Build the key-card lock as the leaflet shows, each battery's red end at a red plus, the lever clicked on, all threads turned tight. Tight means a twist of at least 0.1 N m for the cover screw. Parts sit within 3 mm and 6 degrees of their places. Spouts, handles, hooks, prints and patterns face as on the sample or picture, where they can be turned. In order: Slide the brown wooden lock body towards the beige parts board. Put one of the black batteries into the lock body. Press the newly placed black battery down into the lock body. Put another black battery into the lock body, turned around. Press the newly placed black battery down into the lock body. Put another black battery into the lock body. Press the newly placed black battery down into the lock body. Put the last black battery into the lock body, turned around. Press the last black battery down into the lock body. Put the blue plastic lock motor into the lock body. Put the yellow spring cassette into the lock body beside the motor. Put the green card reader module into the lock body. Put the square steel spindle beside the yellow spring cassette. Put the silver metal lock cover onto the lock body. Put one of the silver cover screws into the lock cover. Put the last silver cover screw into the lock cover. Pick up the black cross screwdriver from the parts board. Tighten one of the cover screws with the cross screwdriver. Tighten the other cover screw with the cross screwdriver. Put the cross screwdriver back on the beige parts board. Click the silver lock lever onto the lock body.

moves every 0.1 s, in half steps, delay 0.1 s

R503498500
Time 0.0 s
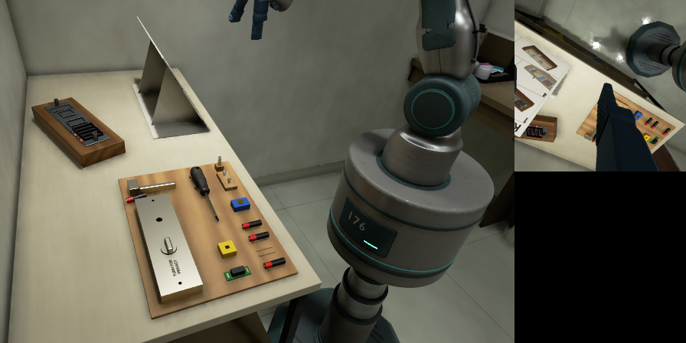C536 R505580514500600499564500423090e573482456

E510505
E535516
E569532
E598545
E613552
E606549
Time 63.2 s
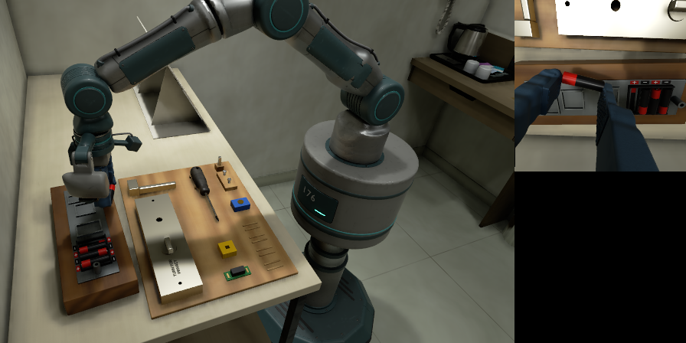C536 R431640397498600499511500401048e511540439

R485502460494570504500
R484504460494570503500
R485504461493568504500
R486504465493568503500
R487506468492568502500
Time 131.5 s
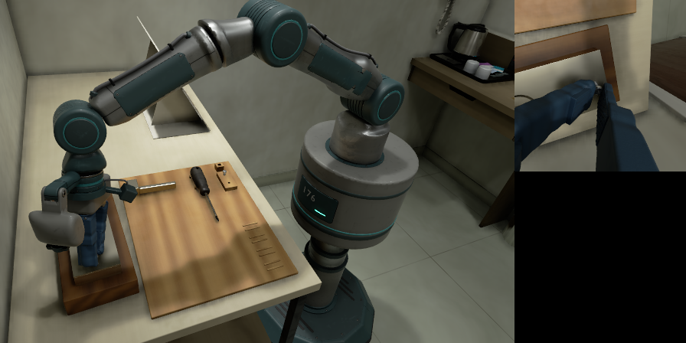C536 R437644362501597474495474404008e511549429

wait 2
R502496502
R504490502
R504486502
R504486502
hold
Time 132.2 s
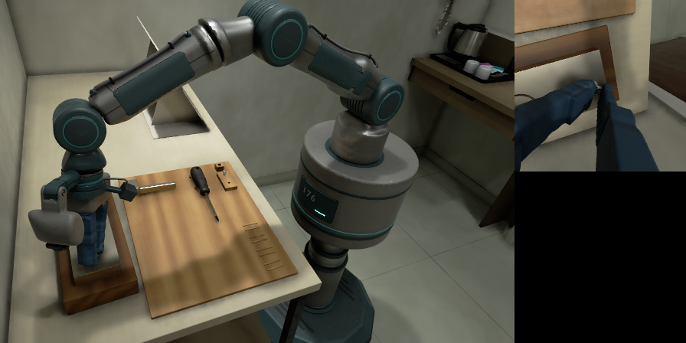C536 R437643362501597474495474404008e511548429

hold
hold
R500498500
R500498500498502502500
R500500500
R502500502
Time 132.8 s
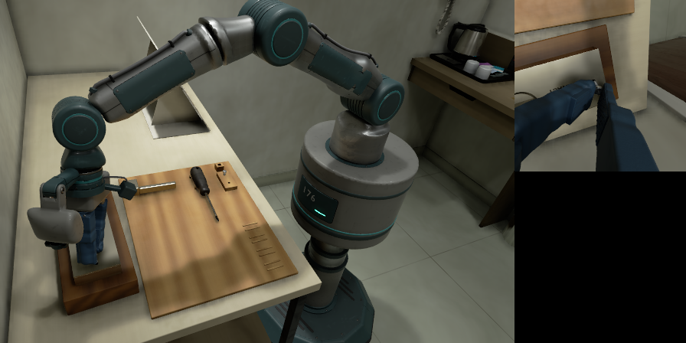C536 R437642362501596474495474404008e512548429

R502502502
R502504502
R502504502
R502504502
R502504500
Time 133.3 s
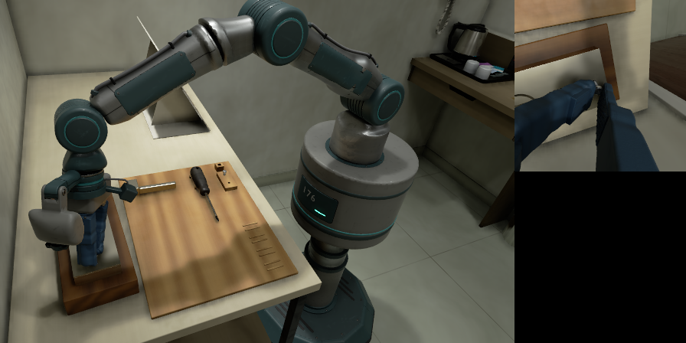C536 R437644362500596473495473404008e511548429

R504504500
hold
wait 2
R502498502
R502500502
R502502502
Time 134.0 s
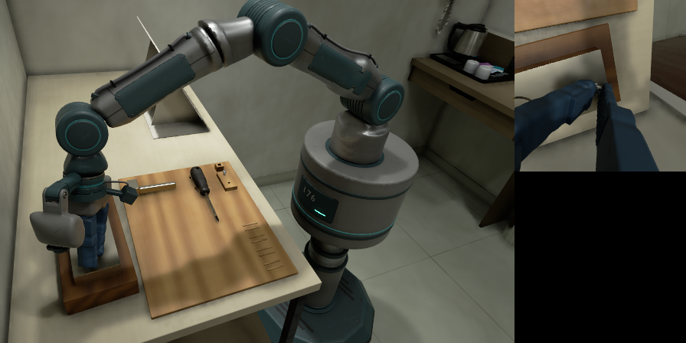C536 R437645362500596473495473404008e511549429

R502504500
hold
hold
hold
R502496502500500500510
hold
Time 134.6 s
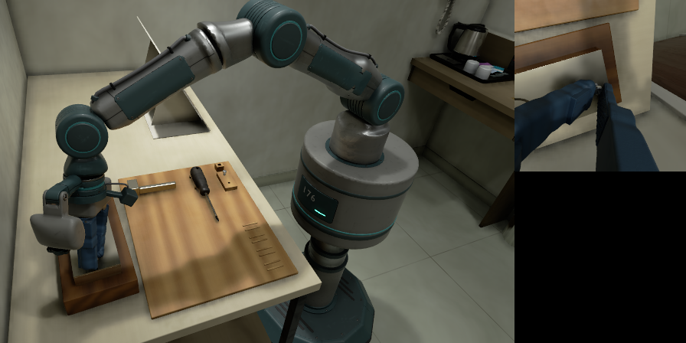C536 R437646362500596473495473404008e511549429

hold
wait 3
R504498500
R504496498
R502492498
R502484500
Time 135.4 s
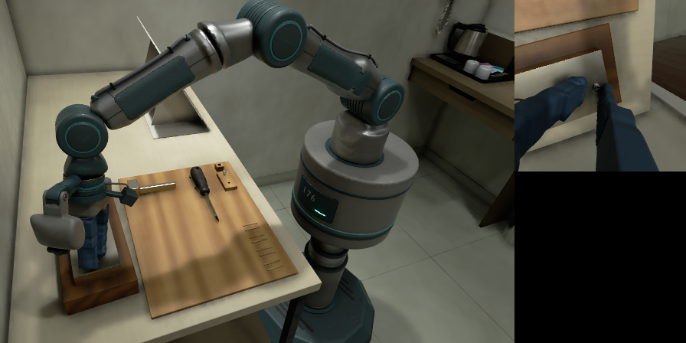C536 R437646362500596473495473404019e511549429

R502472502
R504460506500498502500
R513452517502492502500
R526450535502486502500
R540458561502478502500
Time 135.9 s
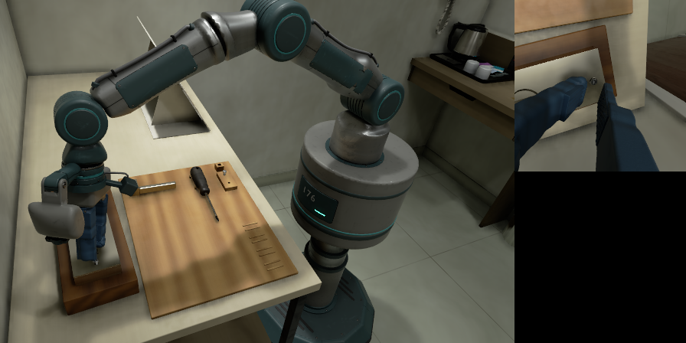C536 R437640362500596473496473404019e513545430

R552466584504470502500
R564478602504468500500
R570488611504466500500
R573494618504468501500
R573496618506468501500
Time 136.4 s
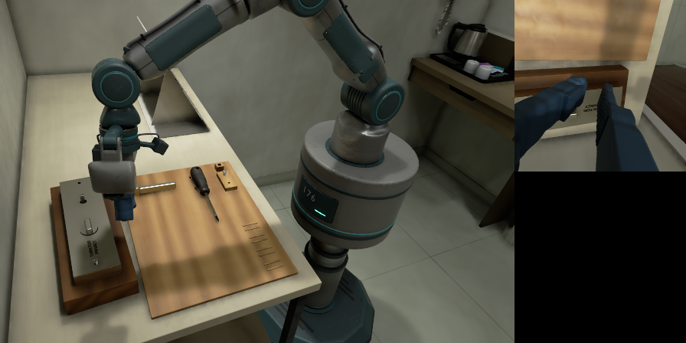C536 R450632384504597476521476405019e522526442

R574498618506468500500
R573500617504468499500
R572500617503468499500
R574498616503468499500
R574500616503468499500
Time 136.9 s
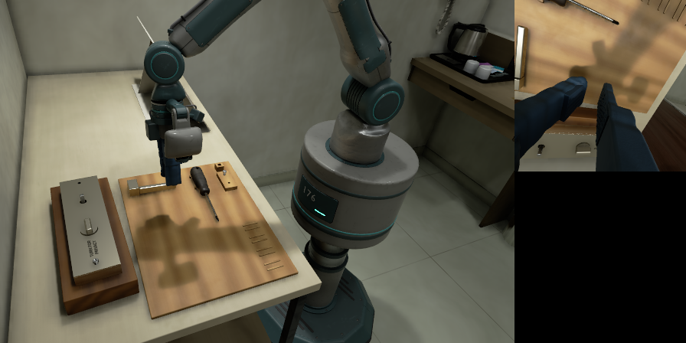C536 R466632410508598480544478413019e534512457

R574502617504468498500
R572514615504468498500
R568526608504468498500
R561546595503470500500
R551562580501472499500
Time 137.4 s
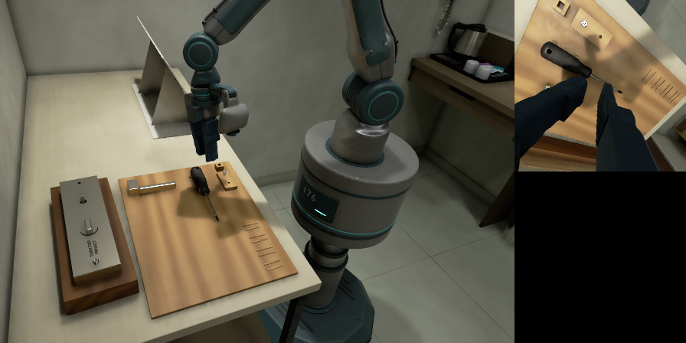C536 R486635442514598484568479430019e543505468

R535568558501478499500
R524562537503484497500
R514544517
R508524507502496499500
R502508503
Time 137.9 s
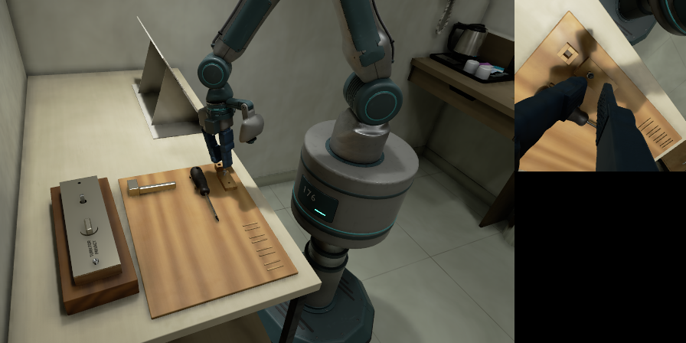C536 R494649455517598487579479442019e537508472

hold
hold
hold
R502502499
R502510499
R503520500
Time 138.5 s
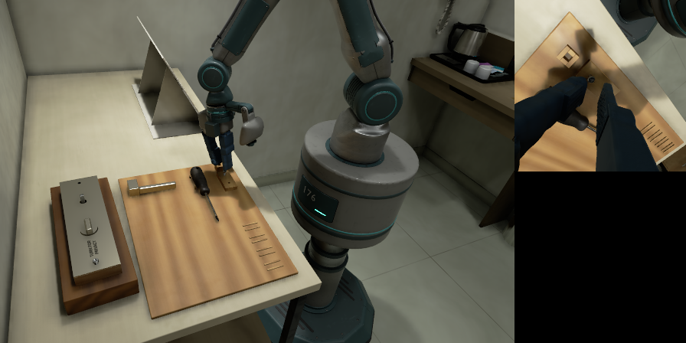C536 R494651456517598488579479443019e535509472

R501526502
R500528503
R500526503
R500520503
R500512500
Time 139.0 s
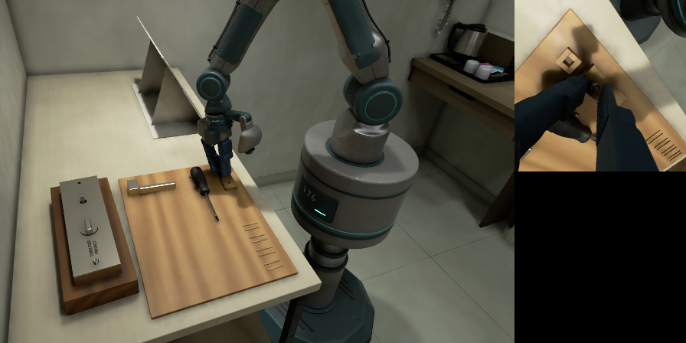C536 R494658456518598488579478443019e530512471

R500506500
hold
hold
R503500500501500502481
R502498499
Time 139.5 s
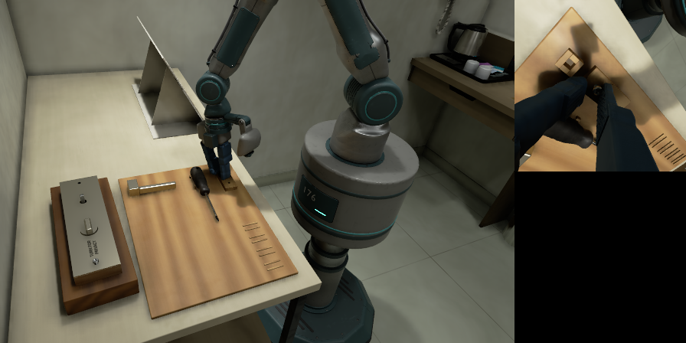C536 R493660456518598488579479443019e528514471

hold
hold
hold
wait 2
R503494500
R503488500
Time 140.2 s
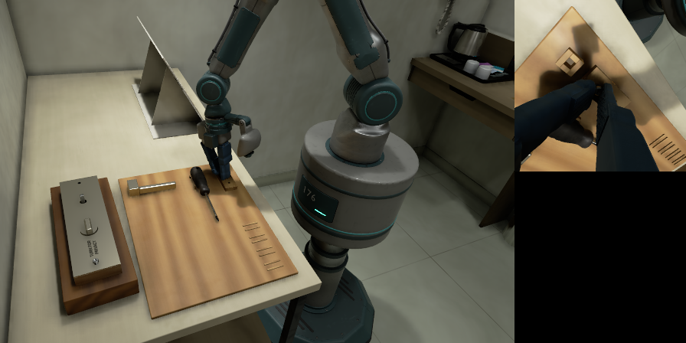C536 R493660456517598488579479443009e528513471

R503480500
R502468499
R498450497500506500500
R487432492501512502500
R467416485501524502500
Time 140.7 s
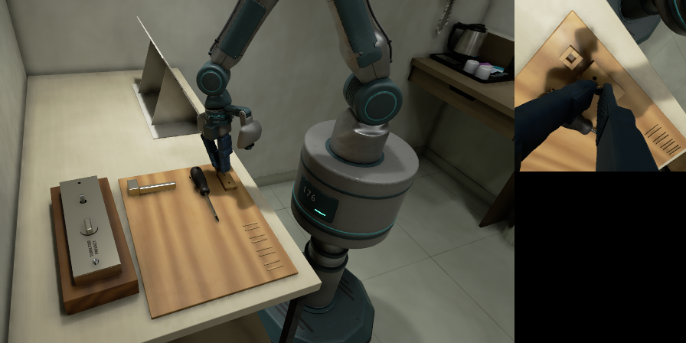C536 R493652456516598488578479441009e533510471

R446410476504534502500
R420420466505546503500
R400438456504552504500
R383462450502556504500
R374480446501558506500
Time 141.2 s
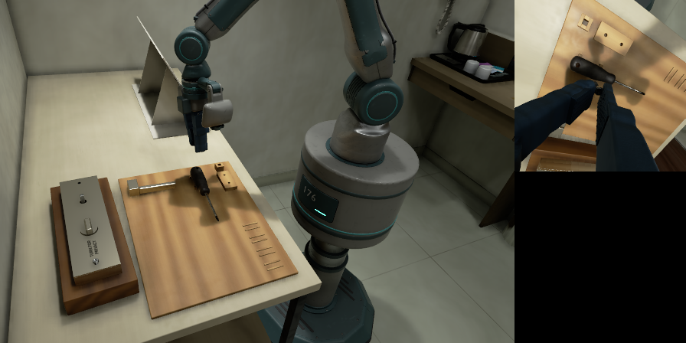C536 R474633448510599487553484416009e539507470

R370492446499560506500
R370496444499560508500
R370498445498560508500
R370498444496560507500
R368502444493560505500
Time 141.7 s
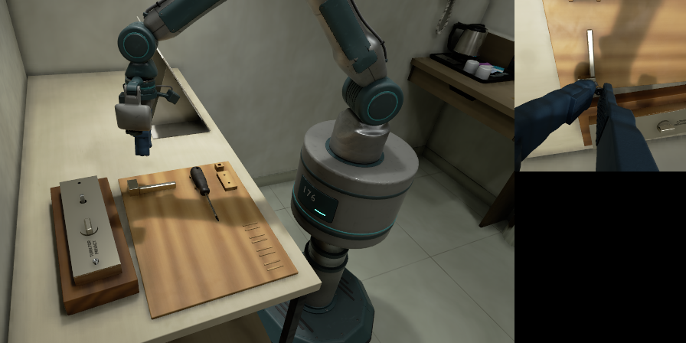C536 R444632436500599485509485402009e523518464

R371508446492560506500
R383520450493560507500
R402528457491556506500
R429534467491542505500
R454532482494530505500
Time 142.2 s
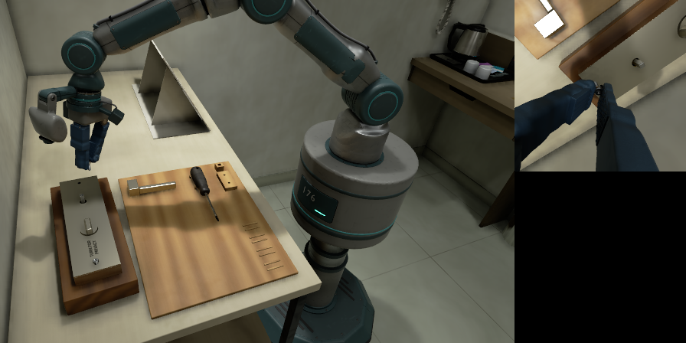C536 R411636422488598483456479412009e506537457

R479524491497516504500
R495514496
hold
hold
R503498501
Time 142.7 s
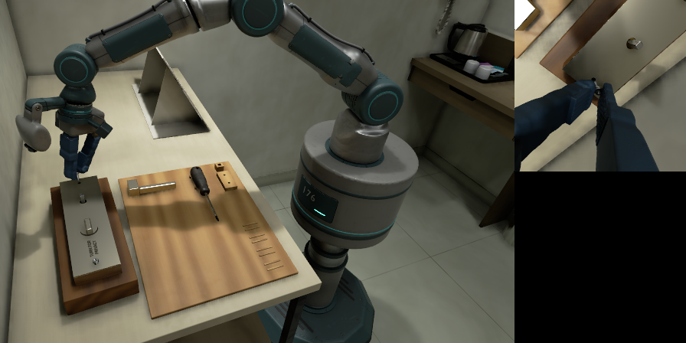C536 R407641420485597482448477417009e502544456

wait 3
R506500501499500503500
R506504501
R504508500
R502506499
R502506499
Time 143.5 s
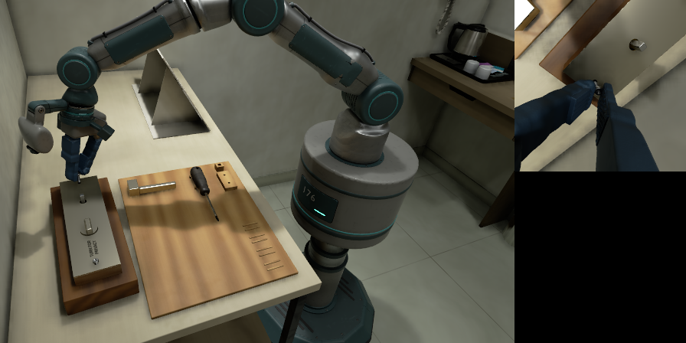C536 R407643420484597482448477418009e503544456

R503502501
R503504501
R503504501
hold
R503500501
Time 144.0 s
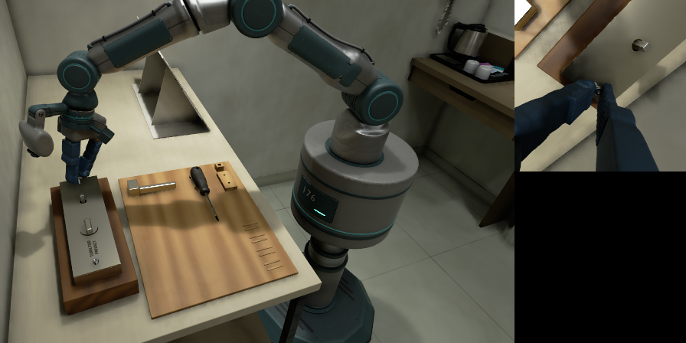C536 R407645420484597482448477418009e502545456

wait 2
R503498501
R503500501
R503502501
R503502498
hold
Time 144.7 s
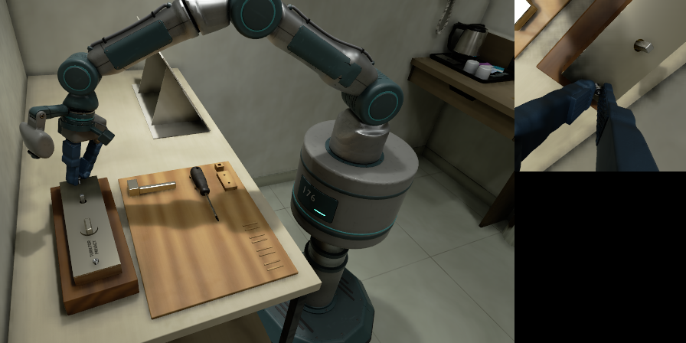C536 R407646420484597482448477418009e502545456

hold
R503496501
hold
hold
R503496501500500500510
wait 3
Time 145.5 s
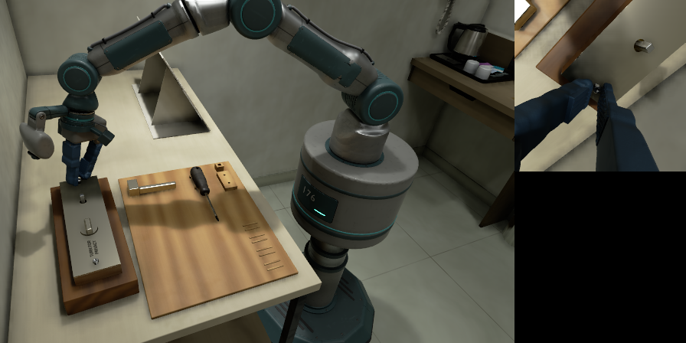C536 R407646420484597482448477418019e502545456

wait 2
R503498498
R502496496
R501492497
R502486499
R503484501
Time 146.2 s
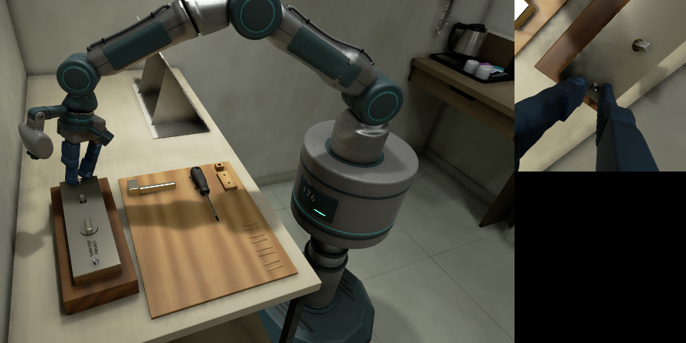C536 R406645420484597482448477418019e502545455

R503486501
hold
R503500501
R504506500
R504512500
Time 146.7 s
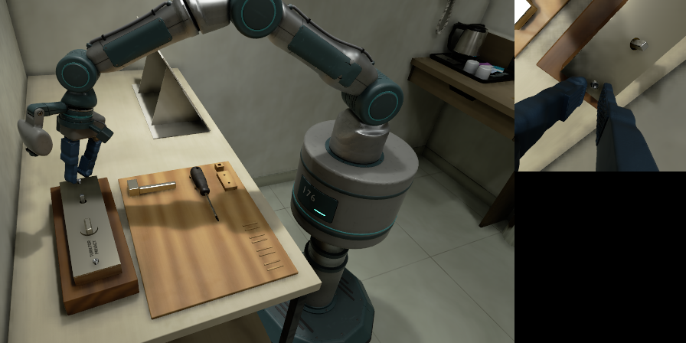C536 R406644420484597482448477418019e502545455

hold
R503502501
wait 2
R502494499
R503484498e496496498
R504470500e496480498
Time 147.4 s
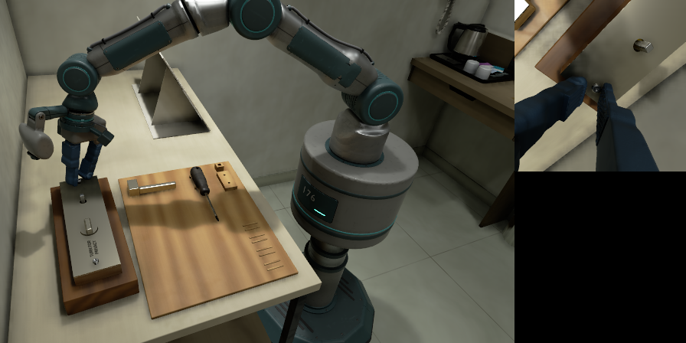C536 R406646420484597482448477418019e501545455

R503454501e496466498
R503444501e497460499
R503442501e497460499
R504448500e496462498
R503454501e496464498
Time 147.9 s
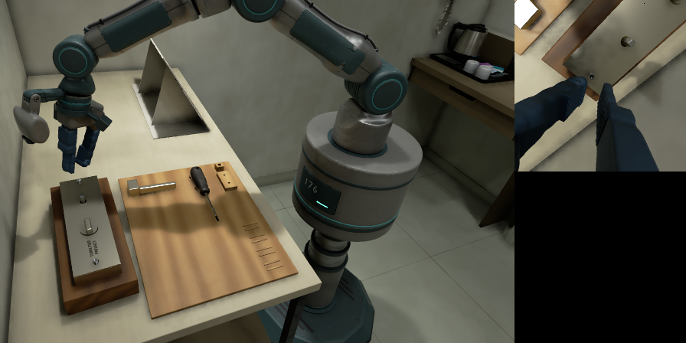C536 R406635420484597482449477418019e502535455

R502456499e493464497
R502452499e496462498
R504448500e496460498
R504450500e496462498
R504452500e496464498
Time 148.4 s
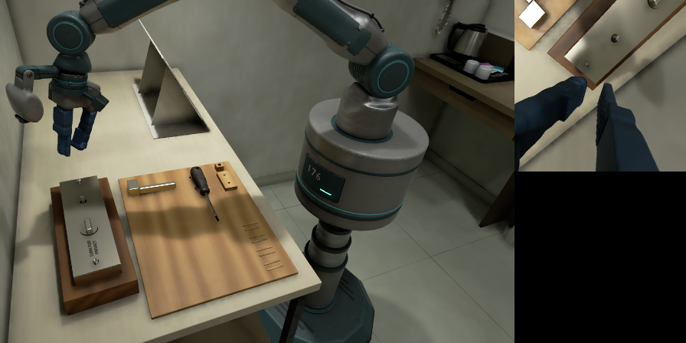C536 R406624420484597482448477418019e502524455

R503456501e494466499
R503454501e494464499
R503460501e493466497
R504470500e493474497
R504486500
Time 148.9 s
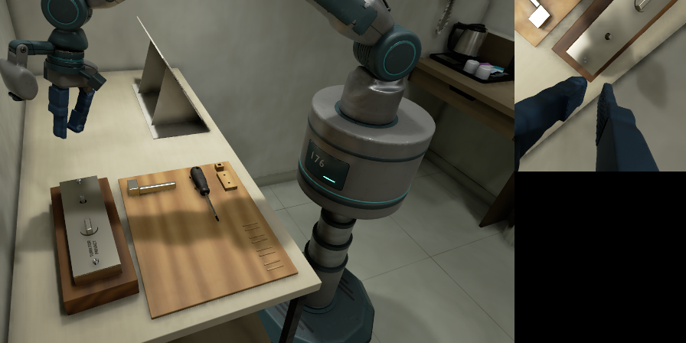C536 R406613420484597482448477418019e502513455

hold
hold
hold
hold
hold
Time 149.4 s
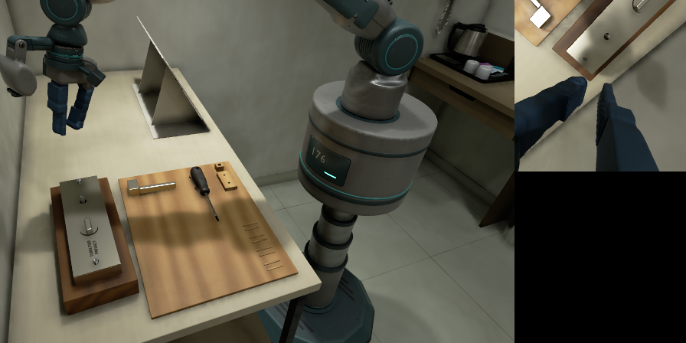C536 R406611420484597482448477418019e502511455

R515490505498504497526
R530484509493508493500
R555478522490514488500
R577476532486518483500
R602476542484522477500
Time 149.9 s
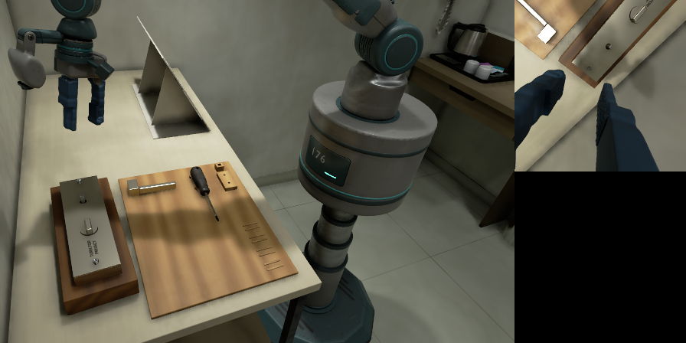C536 R414609423489597478441476423045e504506458

R620480546482524473500
R629486551484524472500
R630494552484522471500
R626506552484522470500
R623520549486522471500
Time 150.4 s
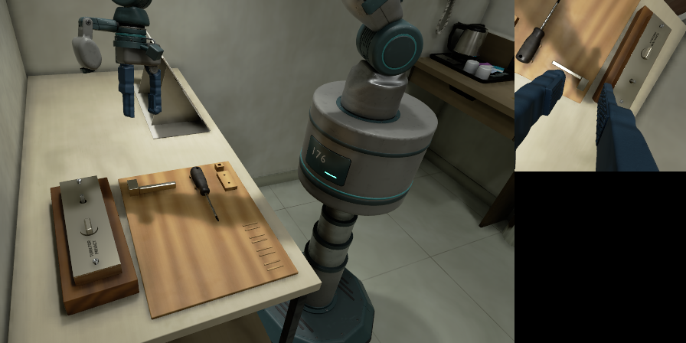C536 R440606434502594466424480438045e516490468

R611542545489520473500
R598564539490516473500
R579590530492514476500
R561606524493510481500
R544616516496508486500
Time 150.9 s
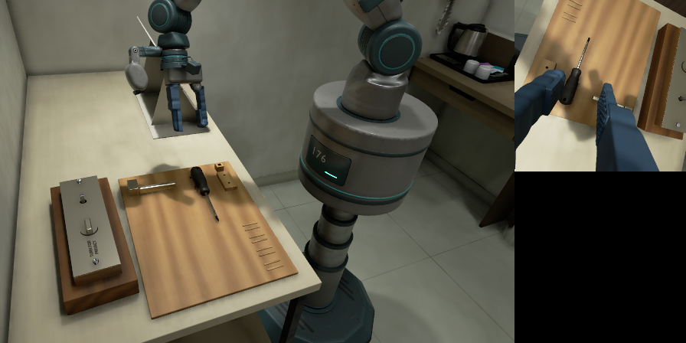C536 R467621445517588455411494455045e516488476

R533614511497506489500
R521598506499506493500
R513578506
R505548503500502500500
R504526500
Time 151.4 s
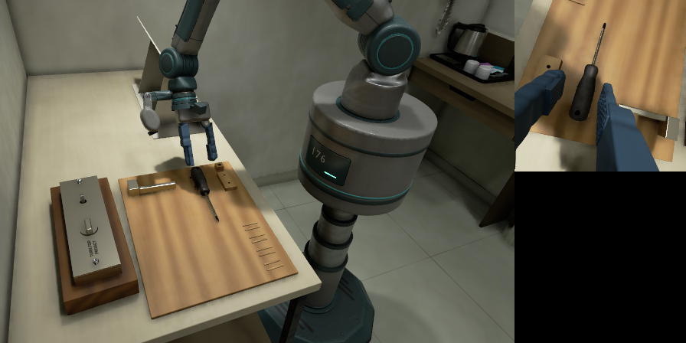C536 R473647447521585452409500459045e502505479

R503508499500500500500
hold
hold
hold
R503504499
R503512499
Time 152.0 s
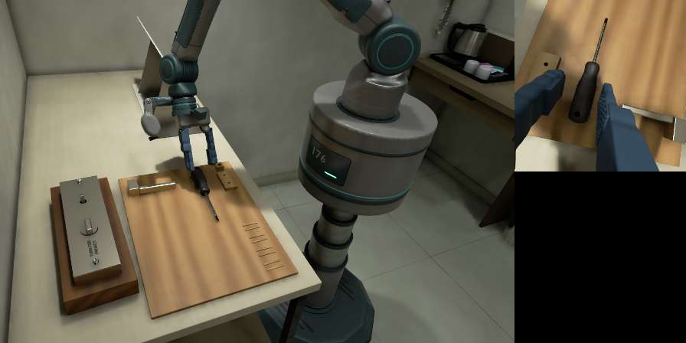C536 R473649447521585452409500459045e500508479

R502528501
R502538501
R504540502
R506534501
R506520501
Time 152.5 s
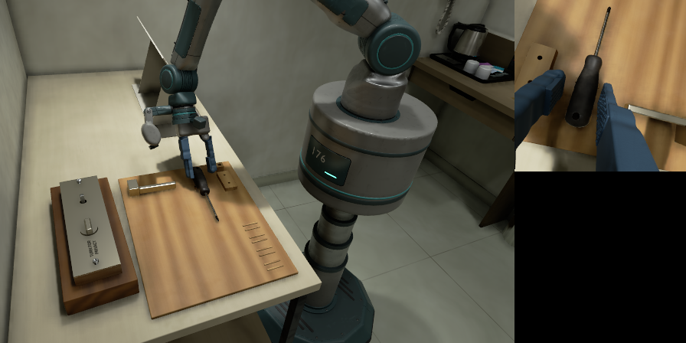C536 R473657447522585452409500459045e497514479

R504510500
hold
hold
hold
R504498500502500501460
R504498500502500501460
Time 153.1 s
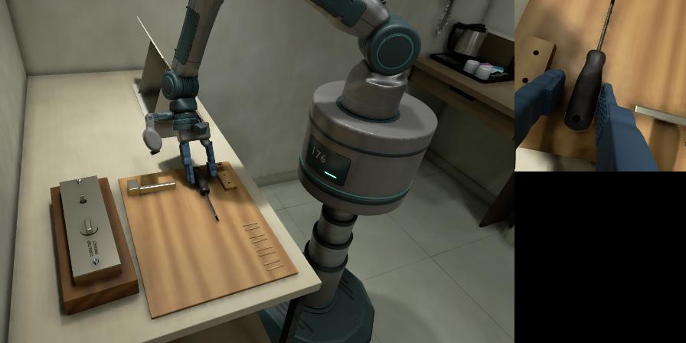C536 R473660448521585452409500459045e495517479

R503498499500500500460
R502498501500500500463
hold
hold
hold
